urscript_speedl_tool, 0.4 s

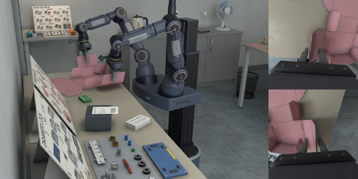R -316 575 2046, 14 96 -23, -49 27 83, 35. L -122 577 1714, -14 96 24, -48 -28 83, 35. Base. Camera 659, 0 35 93, 100 -1 0

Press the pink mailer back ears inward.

speedl(in_tool([-0.002, 0.001, -0.053, 0.00, 0.00, 0.00]), a=5) # right
rq_move(173) # right
speedl(in_tool([-0.001, 0.000, -0.055, 0.00, 0.00, 0.00]), a=5) # left
rq_move(173) # left
set_base([0.000, 0.000, 0.000])
